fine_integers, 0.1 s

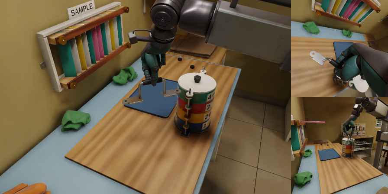R 679 -212 285, -8 20 -98, 39 -90 -21, 11, tips 15 34 121, 23 61 122, 6 60 123, -8 28 64, -17 31 56. Base. Camera 650 372 640, 7 -81 -58, -100 -7 -2
67945,-21240,28467,-28702,-5938,639,1106,1516,3450,12139,2312,6091,12216,586,6020,12289,-821,2844,6413,-1704,3101,5619,0,0,0

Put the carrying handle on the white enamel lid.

65022,-23620,31178,-28184,-8183,873,0,1612,4740,11638,2259,5565,12143,549,5169,11923,-865,2877,6282,-1644,3103,5694,-1,1,0
